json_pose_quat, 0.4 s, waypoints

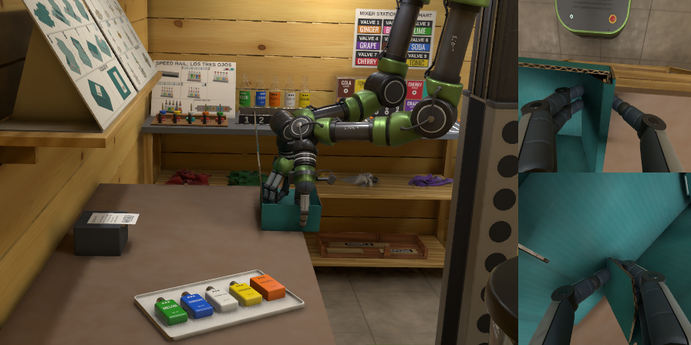R 487 -81 816, 30 21 -93, 60 72 35, 0, tips 0 1 141, 12 14 148, -12 12 147. L 423 120 834, 0 -4 -100, 3 100 -4, 33, tips 0 13 146, 12 -37 147, -12 -37 147. Base. Camera 629 1788 1422, -5 -96 -27, -100 4 3
{"right": {"position": [0.487, -0.081, 0.816], "rotation": [0.106, 0.344, 0.921, 0.151], "gripper": 0.000, "thumb": [0.000, 0.001, 0.141], "index": [0.012, 0.014, 0.148], "middle": [-0.012, 0.012, 0.147]}, "left": {"position": [0.423, 0.120, 0.834], "rotation": [0.002, -0.014, -1.000, 0.018], "gripper": 0.033, "thumb": [0.000, 0.013, 0.146], "index": [0.012, -0.037, 0.147], "middle": [-0.012, -0.037, 0.147]}, "base": [0.000, 0.000, 0.000]}

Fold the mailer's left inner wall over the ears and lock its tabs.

{"right": {"position": [0.484, -0.083, 0.805], "rotation": [0.098, 0.344, 0.923, 0.142], "thumb": [0.000, 0.025, 0.125], "index": [0.012, -0.016, 0.132], "middle": [-0.012, -0.016, 0.132]}, "left": {"position": [0.425, 0.120, 0.838], "rotation": [0.004, -0.014, -0.993, 0.115], "gripper": 0.000, "thumb": [0.000, -0.017, 0.126], "index": [0.012, -0.008, 0.140], "middle": [-0.012, -0.009, 0.139]}}
